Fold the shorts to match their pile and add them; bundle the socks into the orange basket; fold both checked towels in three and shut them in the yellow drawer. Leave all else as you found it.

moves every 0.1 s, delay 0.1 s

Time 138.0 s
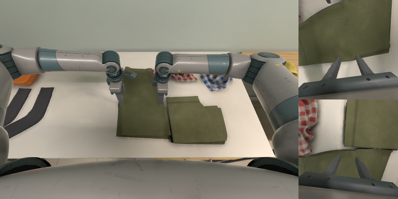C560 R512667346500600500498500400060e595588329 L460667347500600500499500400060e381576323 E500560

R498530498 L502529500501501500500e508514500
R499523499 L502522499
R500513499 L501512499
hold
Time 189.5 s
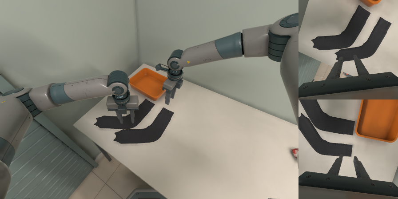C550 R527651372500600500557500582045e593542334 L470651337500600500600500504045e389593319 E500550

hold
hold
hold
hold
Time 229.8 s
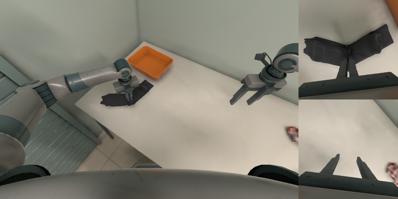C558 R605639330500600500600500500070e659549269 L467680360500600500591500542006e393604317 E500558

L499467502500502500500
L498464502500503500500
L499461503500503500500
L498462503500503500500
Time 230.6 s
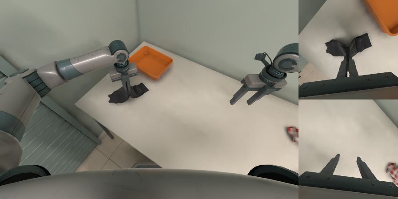C558 R605639330500600500600500500070e660549268 L466655363500600500594500534006e391591323 E500558

L498462504500514500500
L497462505500514500500
L497462506500514500500
L497462506500514500500
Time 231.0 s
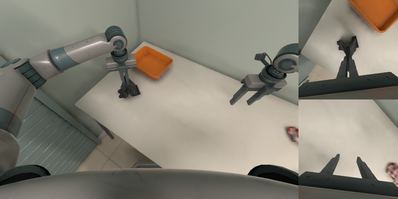C558 R605639330500600500600500500070e660549268 L466642364499600500598501518006e391584326 E500558

L497464506500513500500
L497467505500512500500e501473509
L498473504500509500500e499471508
L498480503500507500500e498474506
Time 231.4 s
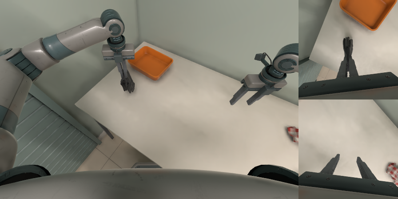C558 R605639330500600500600500500070e660549268 L465630367499600500600501503006e390575329 E500558

L498488501
hold
L499498499500501500500
hold
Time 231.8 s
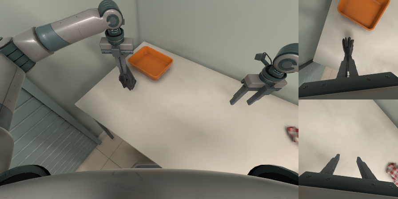C558 R605639330500600500600500500070e660549268 L465626368499600500600501498006e390571329 E500558

hold
hold
hold
hold
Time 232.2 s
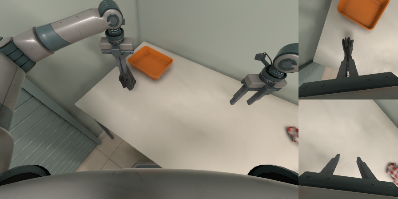C558 R605639330500600500600500500070e660549268 L465626368499600500600501498006e390571329 E500558

hold
hold
hold
hold
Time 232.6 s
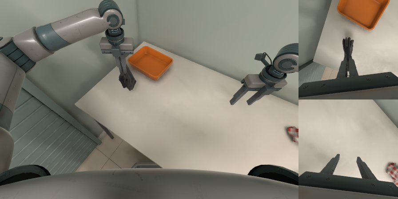C558 R605639330500600500600500500070e660549268 L465626368499600500600501498006e390571329 E500558

hold
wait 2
L501503498
L504507496500501501500
L508513494501502501500
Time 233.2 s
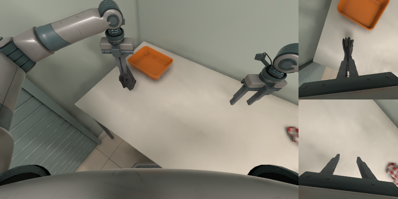C558 R605639330500600500600500500070e660549268 L465626368499600500600501498006e390571329 E500558

L511517492
L514519491502502502500
L517519489502502502500
L520517488502502503500
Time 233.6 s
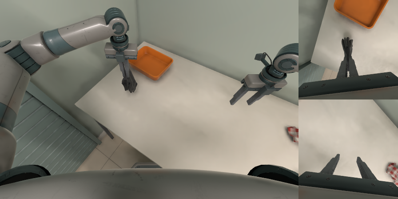C558 R605639330500600500600500500070e660549268 L468632365498600501600502496006e393574330 E500558

L521515487502502503500
L522512487503502504500
L523510486503502504500
L524508485504501505500e528503509
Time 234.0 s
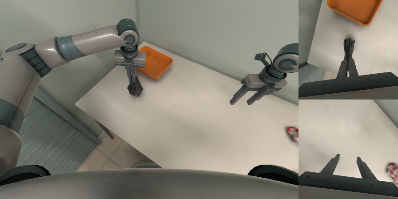C558 R605639330500600500600500500070e659549268 L476638362494600503600506494006e400578332 E500558

L525507484504501505500e529495511
L524508485504501505500e530489512
L523509485503501505500e531492510
L522511485503501505500e533498508
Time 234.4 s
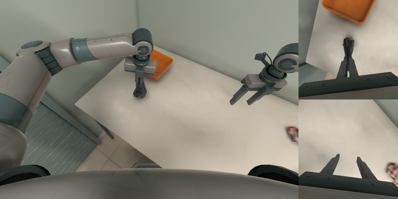C558 R605639330500600500600500500070e659549268 L485641357488599508599513493006e409577336 E500558

L521513486504501506500e535496508
L520515487504501506500e536494508
L520515488504501506500e536496506
L519517487504501506500e536504503
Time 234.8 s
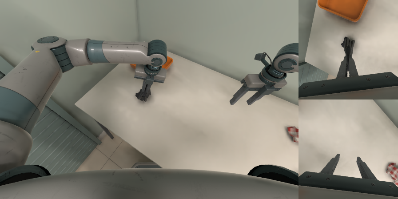C558 R605639330500600500600500500070e659549269 L493646352480597513597521493006e424575339 E500558

L519518487504501506500e537507501
L519519487504501506500e538504501
L519519488504501506500e540499501
L518519488504501506500e540499500
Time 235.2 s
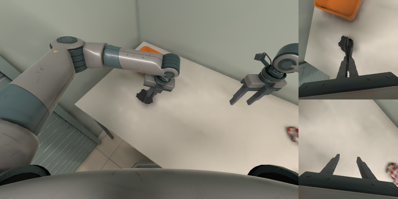C558 R605639330500600500600500500070e659549269 L500653348473595518596529493006e436576340 E500558

L517519488504500506500
L517519488504500506500
L517520488504501506500
L517521488504501506500
